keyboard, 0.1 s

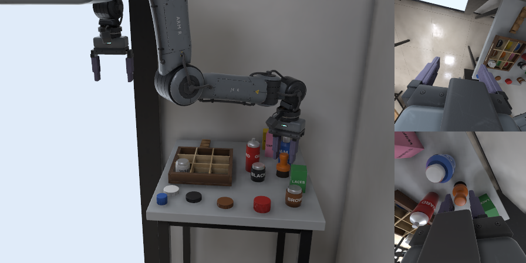R 265 490 1083, -1 100 0, 84 1 -54, 42. L -259 267 1186, 0 100 0, 99 0 -11, 94. Base. Camera 555, 0 35 94, 100 0 0

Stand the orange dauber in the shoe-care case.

R> x20
